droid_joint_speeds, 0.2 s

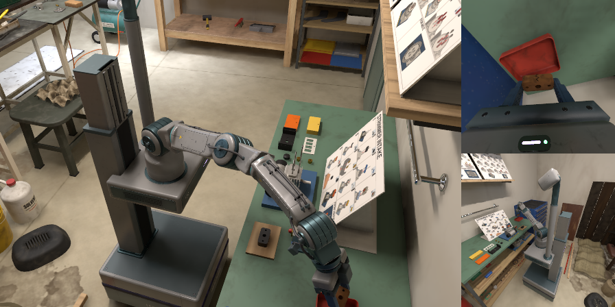R joints 23 65 -40 34 50 67 -34, 735 -411 115, 40 -8 -91, 23 97 2, 61. Torso joints 383. Base. Camera 621 -967 987, -23 74 -63, 96 30 0

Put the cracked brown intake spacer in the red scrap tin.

[0.05, 0.08, 0.01, -0.17, -0.01, 0.05, 0.07, 0.48, 0.000, 0.000, 0.000, 0.00]
